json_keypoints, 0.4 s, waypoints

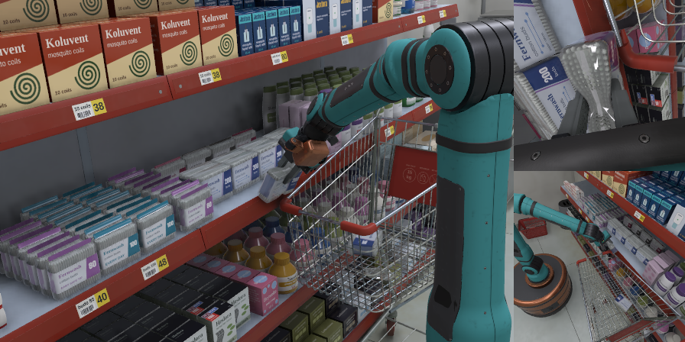R 680 184 879, 45 44 -78, -59 -50 -63, 25. Camera -689 404 1379, 94 -10 -33, -13 -99 -7
{"arm": {"points": [626.4, 131.2, 972.2, 693.8, 195.5, 893.1, 666.9, 172.6, 864.6]}}

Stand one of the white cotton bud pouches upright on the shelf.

{"arm": {"points": [625.2, 129.7, 970.3, 692.2, 193.7, 890.9, 666.1, 171.4, 863.2]}}
